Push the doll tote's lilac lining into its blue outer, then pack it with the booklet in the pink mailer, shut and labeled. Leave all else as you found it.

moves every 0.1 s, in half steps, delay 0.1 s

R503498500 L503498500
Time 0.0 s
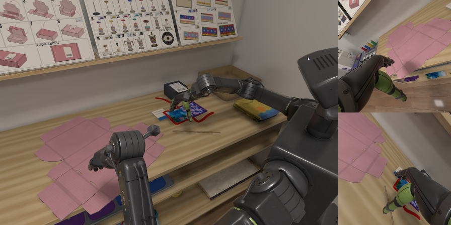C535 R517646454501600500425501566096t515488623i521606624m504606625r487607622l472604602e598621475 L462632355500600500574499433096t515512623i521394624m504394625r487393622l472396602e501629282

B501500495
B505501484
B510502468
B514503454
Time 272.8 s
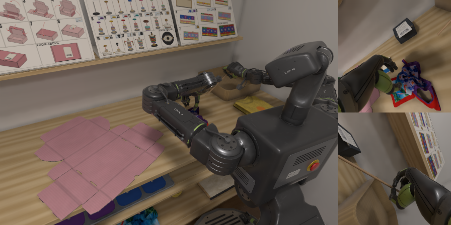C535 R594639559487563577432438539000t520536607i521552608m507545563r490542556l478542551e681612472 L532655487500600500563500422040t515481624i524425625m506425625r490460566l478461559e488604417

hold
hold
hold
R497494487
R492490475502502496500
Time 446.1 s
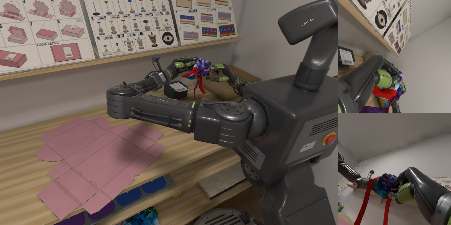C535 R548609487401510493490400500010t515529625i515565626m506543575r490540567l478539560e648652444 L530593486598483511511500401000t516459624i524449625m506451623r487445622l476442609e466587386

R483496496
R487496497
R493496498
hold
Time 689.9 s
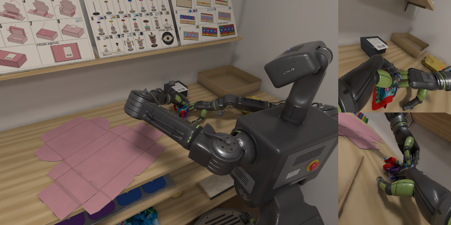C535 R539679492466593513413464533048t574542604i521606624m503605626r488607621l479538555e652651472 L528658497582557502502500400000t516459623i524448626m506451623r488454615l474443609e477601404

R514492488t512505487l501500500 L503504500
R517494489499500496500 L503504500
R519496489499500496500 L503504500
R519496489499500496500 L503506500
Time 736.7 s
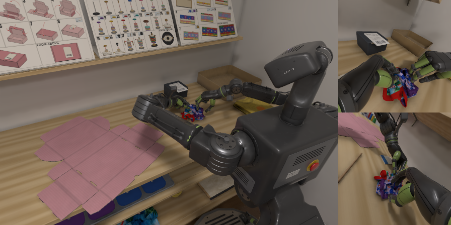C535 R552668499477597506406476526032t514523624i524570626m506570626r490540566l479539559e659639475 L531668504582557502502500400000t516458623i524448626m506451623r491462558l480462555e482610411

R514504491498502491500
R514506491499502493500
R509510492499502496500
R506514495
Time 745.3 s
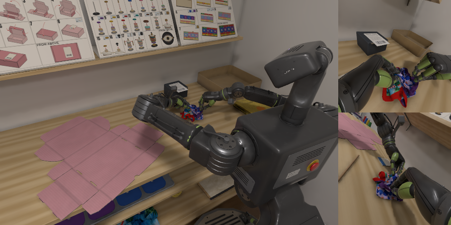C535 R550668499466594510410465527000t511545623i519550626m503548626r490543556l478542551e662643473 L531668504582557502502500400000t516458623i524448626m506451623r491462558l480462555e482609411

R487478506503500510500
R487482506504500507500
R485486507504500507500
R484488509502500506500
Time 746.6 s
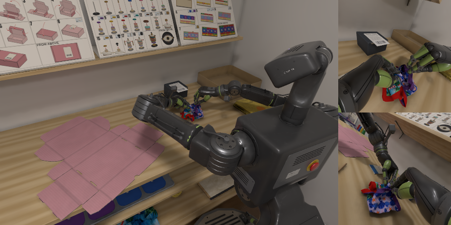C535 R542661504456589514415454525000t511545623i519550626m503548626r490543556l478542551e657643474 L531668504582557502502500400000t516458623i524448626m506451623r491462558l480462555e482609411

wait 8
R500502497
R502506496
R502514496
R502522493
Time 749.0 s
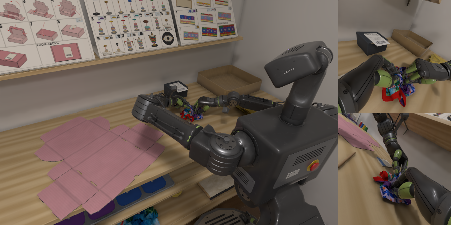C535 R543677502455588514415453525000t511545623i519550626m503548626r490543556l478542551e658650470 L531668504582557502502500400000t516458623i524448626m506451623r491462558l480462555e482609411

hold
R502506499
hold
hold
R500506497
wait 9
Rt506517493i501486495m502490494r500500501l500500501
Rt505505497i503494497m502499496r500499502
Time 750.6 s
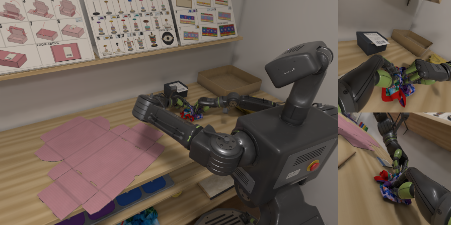C535 R543677502455588514415453525000t511545623i519550626m503548626r490543556l478542551e658651470 L531668504582557502502500400000t516458623i524448626m506451623r491462558l480462555e482610412

R500504497497500497500t503491501i503510501m502510500r500499505l501498505
R500502497t502486501i501514501m502515501r500498505l501497508
R499498498499500496500t502484502i499511499m501514501
R499496498499500496500t502484503i499511498m503511501r500500502
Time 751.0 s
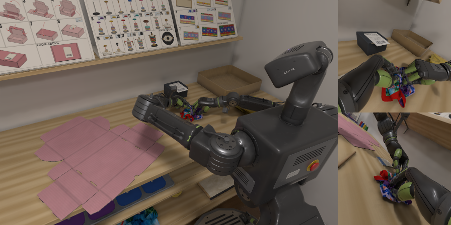C535 R543677502457589514415455526005t514540622i524560626m505560625r490541562l479539558e658650471 L531668504582557502502500400000t516458623i524448626m506451623r491462558l480462555e482609411

R500498497499500496500t502485503m503508501r500500502
R500498497497500497500t501486503r500500502
R499498496497498497500t500492502i500506500m500503500r500499503
R497498497499498496500t500505499i500499500m499497499r500499501l500501499
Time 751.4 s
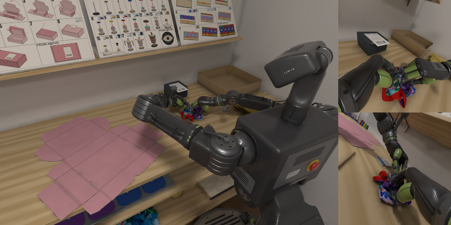C535 R543676502459590512414457526017t516534624i523566624m507564625r490541564l479539559e657649472 L530668504582557502503500400000t516458623i524448626m506451623r491462558l480462555e481609411

R499498498499500496500t501515496i500494500m499493498r500500498l501500498
R499496498499500496500t502520493i499490499m499490497l501500497
Rr500500497l501500497
Rt500506498i500496499m500497499r500500497
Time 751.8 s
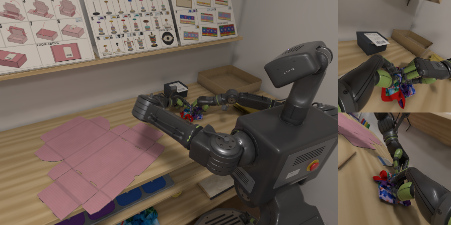C535 R543676502461591512412459526000t516547620i523561624m506556622r490541563l479539557e656648472 L531668504582557502502500400000t516458623i524448626m506451623r491462558l480462555e482609411

Rt500500501i500498500m500501501l500500498
Rt500497502i500499500r500500497l500500498
Rt500496502m500502502l500501498
Rt500496501r500501498
Rt500496501i500500501m500502501l500501499
Rt499496502i500501501r499501501l500500501
R500496497t499496502i501502501m500502501
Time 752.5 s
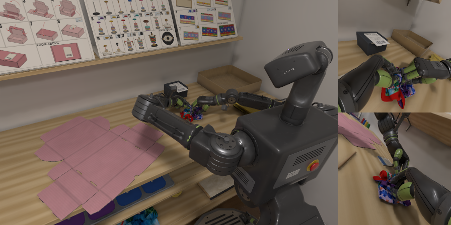C535 R543676502461591512412459526003t516542622i523561625m506558624r490541558l479540553e656648472 L531668504582557502502500400000t516458623i524448626m506451623r491462558l480462555e482609411

R502492499499500498500t500492501i501504500m500505501r500500502l500500503
R503486497t500487501i500506500m500509501r500500502l500500503
R506482498500500497500t500486500i500506500m500510500r500497504l500500503
R507476496500500497500m500509500r500498504l500500503
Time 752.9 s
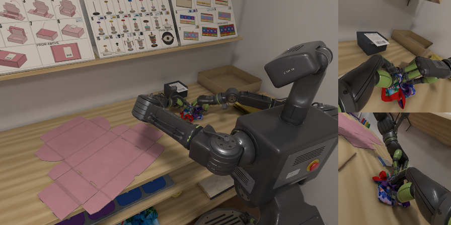C535 R543675501462592511412461526019t515531624i524566625m506563625r490541561l478540556e656647473 L530668504582557502503500400000t516458623i524448626m506451623r491462558l480462555e482609411

R506474495500500497500m501507500
R509476495499500496500m501505501r500500502
R513476497499500496500r500501502l501499501
R519476497499500496500m500499500
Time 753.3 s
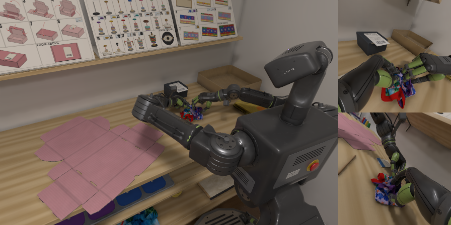C535 R545670501465593511411463526031t515524624i524569625m507572625r490539565l478540559e657645474 L531668504582557502502500400000t516458623i524448626m506451623r491462558l480462555e482609411

R523478496498500494500
R526480497498500494500m500498500
R524480498498500494500
R521484498498500494500
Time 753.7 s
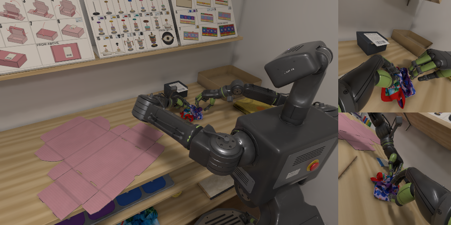C535 R551665501469595509409468527030t515524624i524569625m507570625r490540566l479539559e661640474 L531668504582557502502500400000t516458623i524448626m506451623r491462558l480462555e482609411

R515486496
R509490498500500497500
hold
R502498499
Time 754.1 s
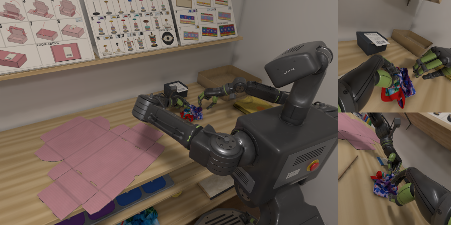C535 R553663501471595509409470527030t515524624i524569625m507570625r490540566l479539559e662639475 L531668504582557502502500400000t516458623i524448626m506451623r491462558l480462555e482609411

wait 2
R502500499t500504501i500495500m500495500
R503502497501498502500
R506506498500498503500t500504500i500495500m500495500
R506508498501498504500t500506500i500495500m500495500
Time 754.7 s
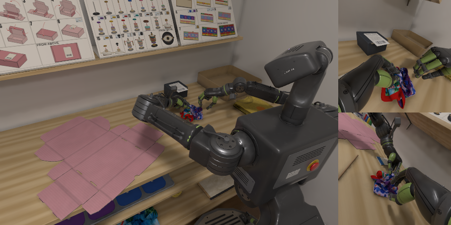C535 R554664500470595509409469527023t515527625i524565625m507565625r490540566l479539559e663639474 L531668504582557502502500400000t516458623i524448626m506451623r491462558l480462555e482609411

R506508498501498504500i500495500m500495500
R507508499501498504500t500504500i500495500m500495500
R507508499501496504500t500505500i500495500m500495500
R507510499503496503500t500502499i500499499m499499499
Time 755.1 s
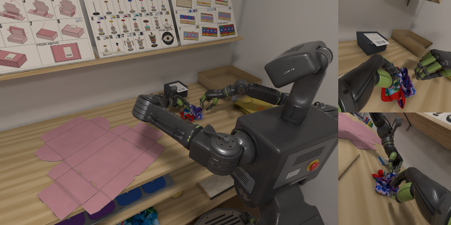C535 R555666501467594509409466525011t515533625i524559626m507559626r490540566l479539559e666641473 L531668504582557502502500400000t516458623i524448626m506451623r491462558l480462555e482609411

R506510498503498503500t501510497i499495498m499495498r500500499l500500499
R506510498501498504500t500504499i500498500m500498500r500501500l500499500
R502508499501498504500t501510497i499495499m500495498r500500498l500500499
R498510501501498504500t501514495i499493498m500493497r500500497l501500497
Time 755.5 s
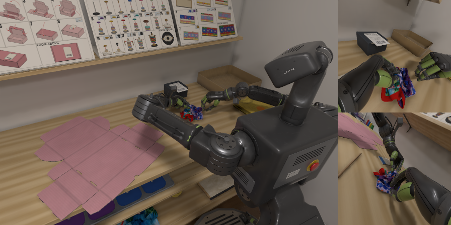C535 R556669501464593509410463523000t516540623i523555625m506555625r490540566l479539559e667642472 L531668504582557502502500400000t516458623i524448626m506451623r491462558l480462555e482609411

R493510501501498504500t499495502i500502501m500501501r500500501l500500501
R490510501501500504500t499496501i500501500m500502501r500500501l500500501
R488508502502500506500t499494502i500503501m500504502r500500502l500500502
R488510502502500506500
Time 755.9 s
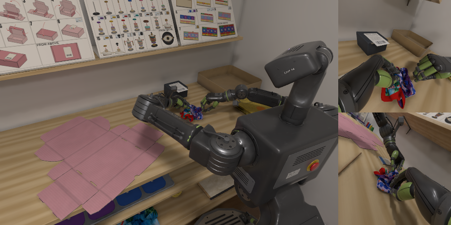C535 R554671501461592510411460522000t515540623i523554625m506555624r490540565l479539559e667644471 L531668504582557502502500400000t516458623i524448626m506451623r491462558l480462555e482609411

R488508502501500504500
R488508502500500503500
R487506503500500503500
R486506502
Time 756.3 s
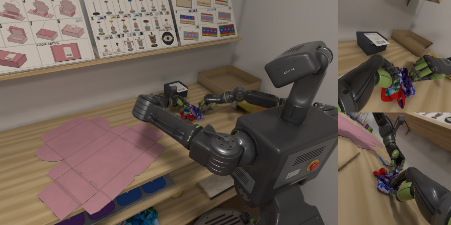C535 R552673502459590510412457521004t515538624i523556626m506556625r490540566l479539559e665646471 L531668504582557502502500400000t516458623i524448626m506451623r491462558l480462555e482609411

R487506500
R490508501
R496508501
R497508500
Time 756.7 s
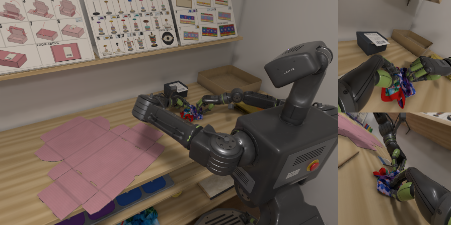C535 R549676503458590510412457521004t515538624i523556626m506556625r490540566l479539559e662647471 L531668504582557502502500400000t516458623i524448626m506451623r491462558l480462555e482609411

R499510498
R499510498
R500508497
R500508497t500498501
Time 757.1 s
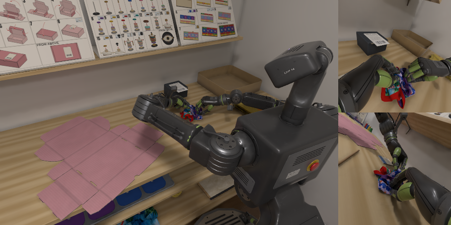C535 R548677503458590510413456521002t515539623i523556626m506556625r490540566l479539559e662648471 L531668504582557502502500400000t516458623i524448626m506451623r491462558l480462555e482609411

hold
Rt501496502
Rt501494502
hold
Rt500493502
Rt500492502
hold
Rt500491502
hold
Rt501491502
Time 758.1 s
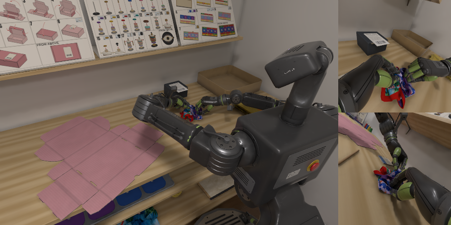C535 R548677503457590510413456521002t515540624i523557626m506556625r490540566l479539559e662648471 L531668504582557502502500400000t516458623i524448626m506451623r491462558l480462555e482610411

Rt501491502 L500496500
Rt501490502 L500494503
L501492504
R503510497 L502492506
Rt500490502 L502492506
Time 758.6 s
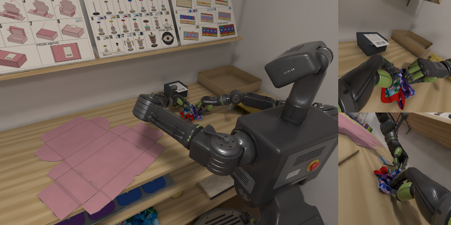C535 R548677503457590510413456521002t515539624i523557626m506556625r490540566l479539559e662648471 L531667505582557502502500400000t516458623i524448626m506451623r491462558l480462555e482609412

Rt500489502 L501492504
hold
L500496500
Rt500488503
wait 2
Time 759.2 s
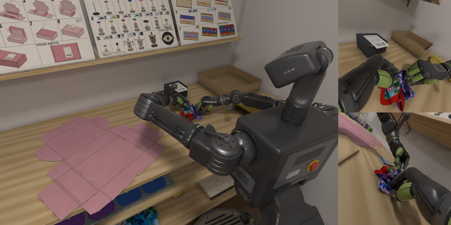C535 R548677503457590510413456521003t515538624i523557626m506556625r490540566l479539559e662648471 L531666506582557502502500400000t516458623i524448626m506451623r491462558l480462555e483609413

hold
R503510497t501498500i499505500m498505499
hold
Ri498505500m499505500
Ri498505500m500506500
Rt500496502i498506500m500506500
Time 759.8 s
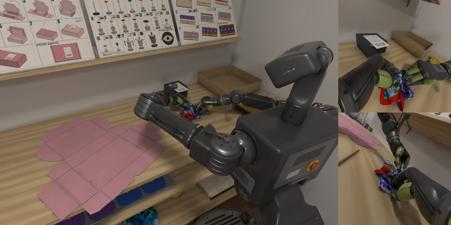C535 R548678503458590510413456521005t516541623i522561626m504561624r490540566l479539559e662648471 L531666506582557502502500400000t516458623i524448626m506451623r491462558l480462555e483609413

Ri499506501m500506501
Ri500507501m500507501
Ri500507501m500507501
Ri500506500m500507500
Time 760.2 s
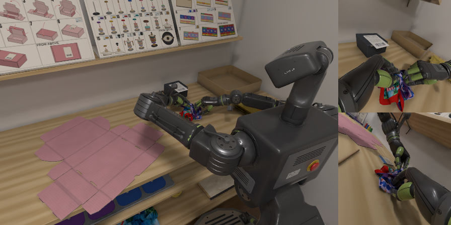C535 R548678503458590510413456521014t515541623i520570626m505570625r490540566l479539559e662648471 L531666506582557502502500400000t516458623i524448626m506451623r491462558l480462555e483609413

Ri500506499m500507500
Ri500506499m500507500
Ri500507500m500508500
Ri500509500m499508500
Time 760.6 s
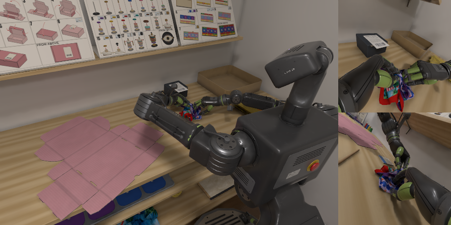C535 R548678503458590510413456521021t515541623i520577626m505578625r490540566l479539559e662648471 L531666506582557502502500400000t516458623i524448626m506451623r491462558l480462555e483609413

Ri501508500m499508500
Ri501507499
Rm500503500
Ri500502500
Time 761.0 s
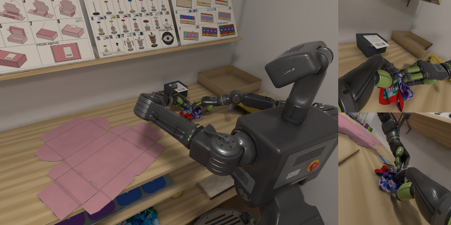C535 R548678503458590510413456521030t515541623i521586626m504587625r490540566l479539559e662648471 L531666506582557502502500400000t516458623i524448626m506451623r491462558l480462555e483609413

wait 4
Ri500505500m500492500
Ri499500501
Ri499500501
Ri500501501
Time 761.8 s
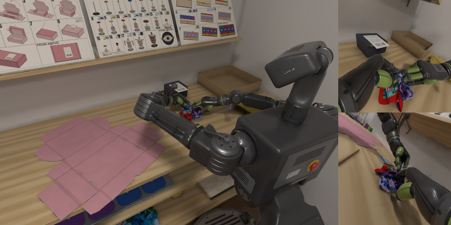C535 R548678503458590510413456521028t516541623i520589627m504581625r490540566l479539559e662648471 L531666506582557502502500400000t516458623i524448626m506451623r491462558l480462555e483609413

Ri500504500
Ri500505500
Ri500505500
Ri500505500
Ri500506499
Ri500507499
